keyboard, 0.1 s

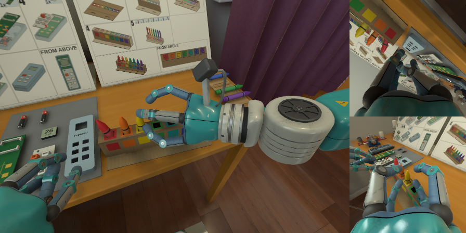R -44 205 197, -92 21 33, 38 70 60, 36, tips 0 -25 123, 25 0 123, 0 24 123, -25 0 123. L -179 240 97, -9 56 83, 6 83 -55, 0, tips 0 -22 111, 18 0 130, 0 -25 130, -17 0 131. Base. Head -20 47. Camera 314, 0 73 68, 100 0 0

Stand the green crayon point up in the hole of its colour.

R> d13 r6 w4 k3 e3 ring -1 0 0
